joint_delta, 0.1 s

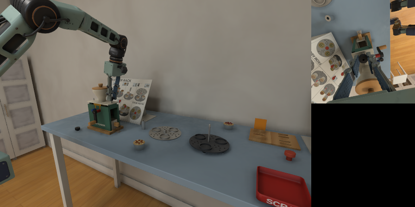R joints 50 41 55 78 -18 76 -84, 568 -94 204, 2 27 -96, -100 8 0, 25. Torso joints 348. Base. Camera -80 -693 373, 86 45 -25, 46 -89 -2

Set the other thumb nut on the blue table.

R551440511567539470540490 B500500500
